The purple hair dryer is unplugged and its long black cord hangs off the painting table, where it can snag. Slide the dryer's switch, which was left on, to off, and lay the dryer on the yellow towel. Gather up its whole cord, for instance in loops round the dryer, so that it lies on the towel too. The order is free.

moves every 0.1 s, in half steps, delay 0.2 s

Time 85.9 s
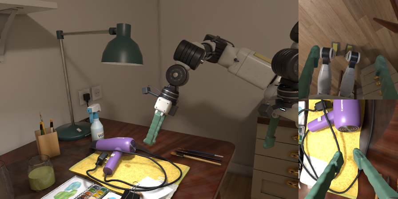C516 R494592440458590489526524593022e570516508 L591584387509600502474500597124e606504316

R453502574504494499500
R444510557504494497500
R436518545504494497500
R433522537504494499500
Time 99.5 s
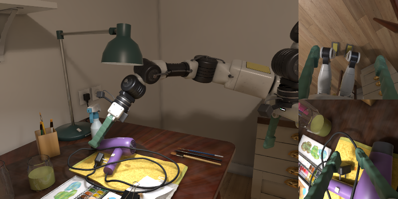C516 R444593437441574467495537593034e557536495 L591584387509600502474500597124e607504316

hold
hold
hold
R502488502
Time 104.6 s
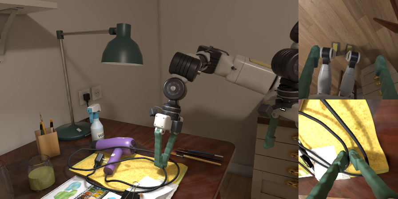C516 R504604415477594476565534568005e560526495 L591584387509600502474500597124e606504316

R503480506
R503476506e503496508
R503480504
hold
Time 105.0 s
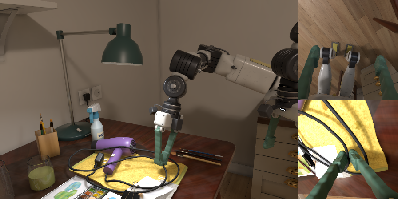C516 R505601415476594475565534568005e561524496 L591584387509600502474500597124e607504316

hold
R500500502
hold
hold
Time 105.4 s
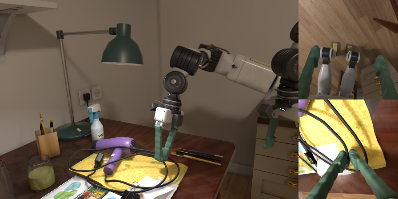C516 R505599416477594476565534568005e561524496 L591584387509600502474500597124e606504316

hold
R507496503500502498500
R515494508499504496500e509482503
R526492512501506494500e513474508
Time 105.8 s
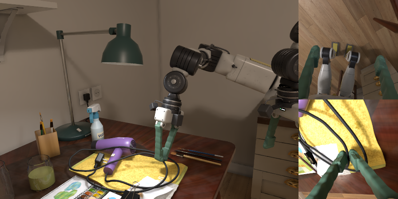C516 R505599416477594476566534568005e562524496 L591584387509600502474500597124e606504316

R535492517503506491500e511480506
R540500520504506489500e512482510
R540506520504506489500e513478508
R535514515505506491500e509484505
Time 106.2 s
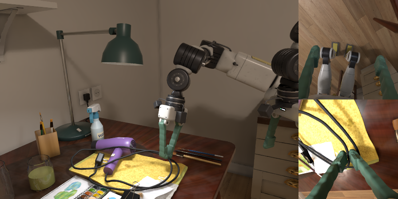C516 R511597419480595477570530565005e564519499 L591584387509600502474500597124e606504316

R528520512505506493500
R517526507503504495500
R511528504501502496500
R507524503
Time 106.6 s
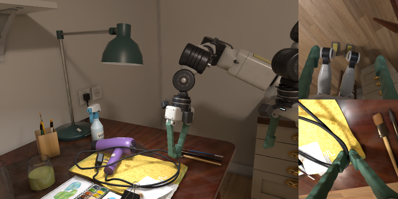C516 R518601422485597481574524563005e565518499 L591584387509600502474500597124e606503316

R504518501
hold
hold
hold
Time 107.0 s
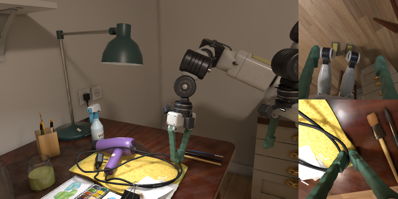C516 R519605422486597482575522562005e564520500 L591584387509600502474500597124e606503316

hold
R500502500
R500504500500502500510
R500506500500502500507
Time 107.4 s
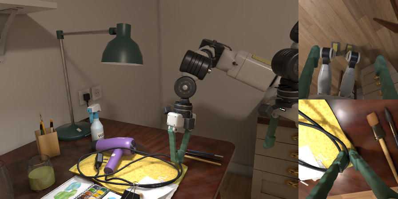C516 R519605422486597482575523562005e564520500 L591584387509600502474500597124e606503316

R500506500500500500519
hold
R500502500
hold
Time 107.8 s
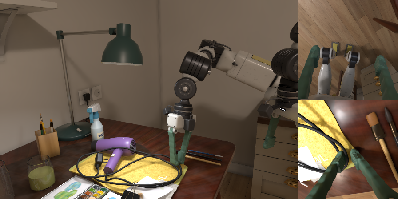C516 R519606422486597482575522562012e564520500 L591584387509600502474500597124e606503316

hold
hold
R500500500500500500506
hold
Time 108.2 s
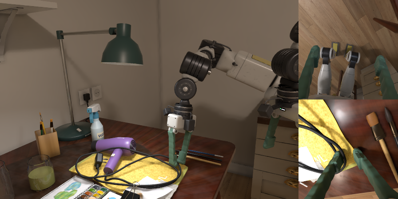C516 R519607422486597482575522562024e564520500 L591584387509600502474500597124e606503316

hold
hold
hold
hold
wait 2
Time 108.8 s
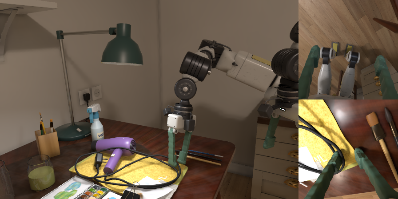C516 R519607422486597482575522562030e564520500 L591584387509600502474500597124e606503316

R496498499
R493496495
R489494492
R488492488498500502500
R488488488
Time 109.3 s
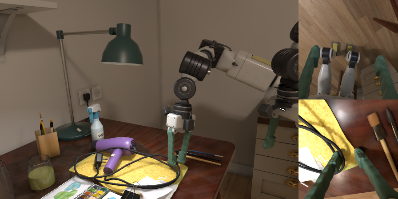C516 R518606422486597482575522562030e564520499 L591584387509600502474500597124e606503316

R488482490498500500500
R489474492498500500500
R491472493
R493476493498500502500
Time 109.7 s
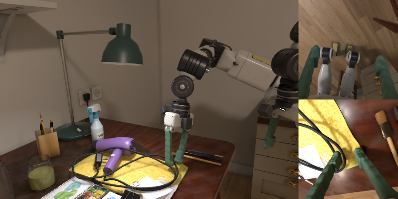C516 R516603419485597481575524562030e564518497 L591584387509600502474500597124e606503316

R495482495
R497490496498500500500
hold
hold
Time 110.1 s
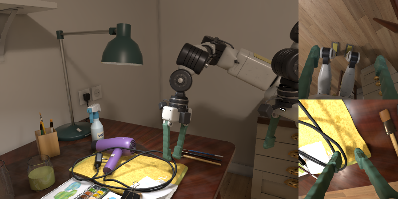C516 R514598418484597480575525561030e565516496 L591584387509600502474500597124e606503316

R500496502e499506504
R503490504
R505486505
R507482505
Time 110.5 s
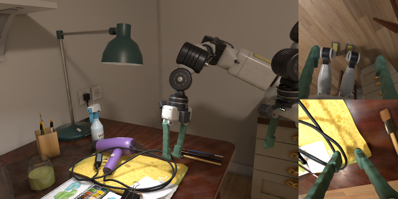C516 R514597418484597479575525561030e565517497 L591584387509600502474500597124e606504316

R507484505
R505488503
hold
hold
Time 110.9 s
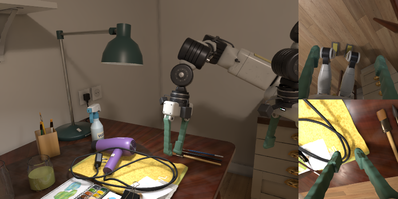C516 R516594419484597479575525561030e566515497 L591584387509600502474500597124e606504316

hold
R498508500500500500504
R494516499500498502507
R491526497
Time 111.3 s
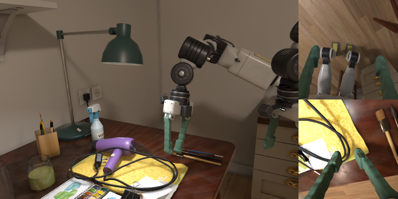C516 R516594419484597479575525561030e566515497 L591584387509600502474500597124e606504316

R489532496498496502505
R489536496
R489536496500496502477
R489534496
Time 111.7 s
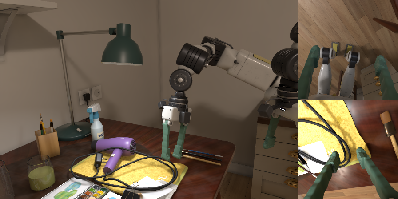C516 R514601418484596478573527563039e564518497 L591584387509600502474500597124e606504316

R489528496500496502461
R493520497
R496514501
R498506500502500500500
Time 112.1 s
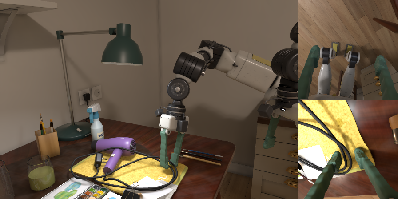C516 R512607418483596478571527565017e563521496 L591584387509600502474500597124e606504316

Re495508497
hold
Re496510499
hold
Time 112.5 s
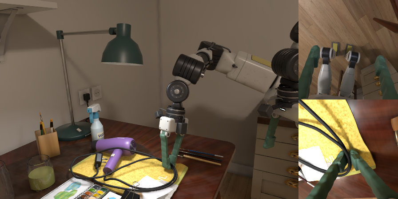C516 R511607418484596479571526565004e562522496 L591584387509600502474500597124e606504316

hold
R506496501502500498500
R511490502502502498500
R517486505502504498500
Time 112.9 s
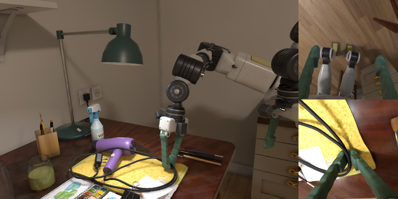C516 R512607418484597480571526565004e562522495 L591584387509600502474500597124e606504316

R523486506501504496500
R528488508501506496500e504498512
R528492508501508494500
R528500510501508494500
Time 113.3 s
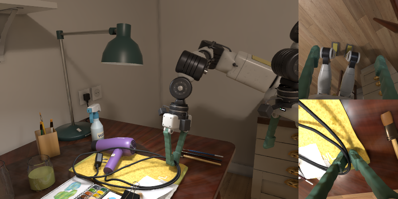C516 R516604419485597481574524563004e563521497 L591584387509600502474500597124e606504316

R526504508503508493500e505492503
R521510507503506493500e506486499
R515512504503504493500e503490495
R509510503501504496500e501494496
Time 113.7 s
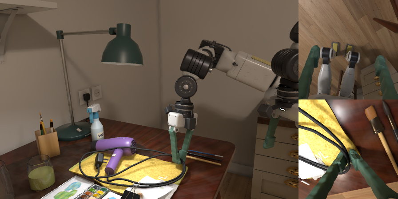C516 R522605421489598483579519559004e564520498 L591584387509600502474500597124e606504316

R506508501
hold
R502504502502500500500
hold
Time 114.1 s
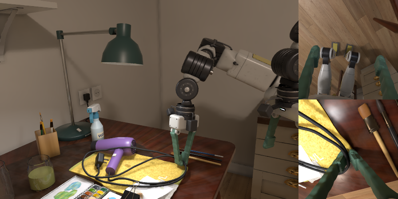C516 R523607421490598484580517557004e564519497 L591584387509600502474500597124e606503316

R500500500
R500498500500500500513
hold
R500500500498500500527
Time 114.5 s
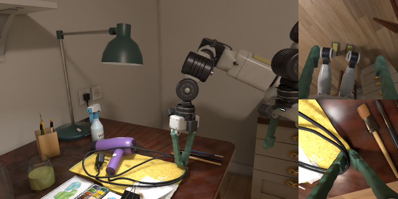C516 R523607421490598485580517557004e564519497 L591584387509600502474500597124e606503316

hold
R500500500500500500522
hold
hold
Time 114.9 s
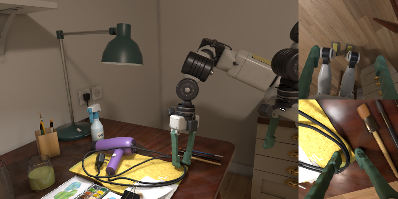C516 R523607421490598484580517557040e564519497 L591584387509600502474500597124e606503316

hold
hold
hold
hold
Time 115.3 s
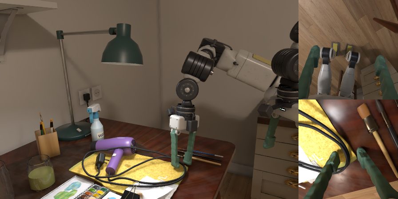C516 R523607421490598484580517557040e564519497 L591584387509600502474500597124e606503316

hold
R500490502
R503478504
R503462506498500502500
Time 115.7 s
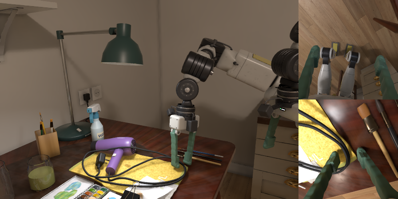C516 R523606421490598484580517557040e564518497 L591584387509600502474500597124e606504316

R505454507
R507446507498498500500
R511444504500496502500e527458504
R518434501501492506500e533450505
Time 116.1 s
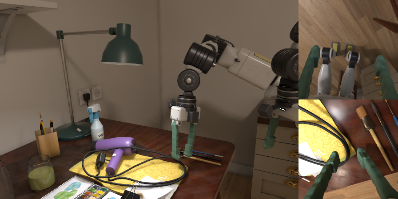C516 R524597423489598483580519558040e567514499 L591584387509600502474500597124e606503316

R526426496502486510500
R531418493502480512500
R535420490502478512500e547442505
R531432491502482512500e545446501
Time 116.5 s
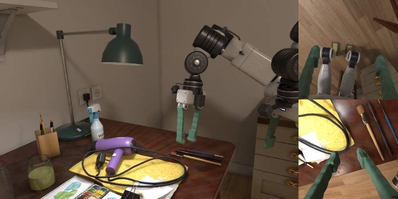C516 R529582422484597483572523565040e575503500 L591584387509600502474500597124e606504316

R523450494501486508500
R512476496501492504500
hold
hold
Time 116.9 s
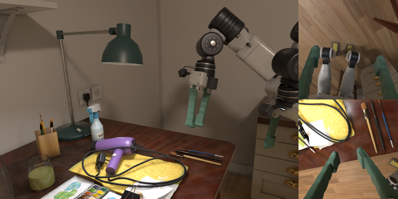C516 R534570421480596482563527572040e582495501 L591584387509600502474500597124e606503316

R500500500
hold
hold
hold
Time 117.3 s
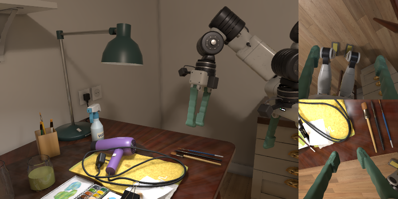C516 R534571421480596482563527573040e582495501 L591584387509600502474500597124e606503316

hold
hold
hold
hold
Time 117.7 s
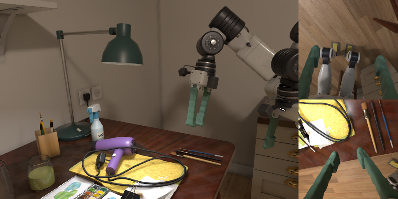C516 R534571421480596482563527573040e582495501 L591584387509600502474500597124e606503316

hold
hold
hold
hold
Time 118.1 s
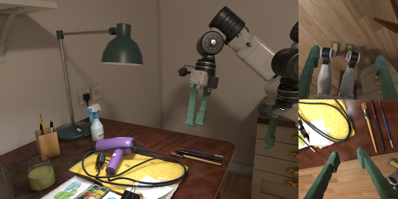C516 R534571421480596482563527573040e582495501 L591584387509600502474500597124e606503316

done
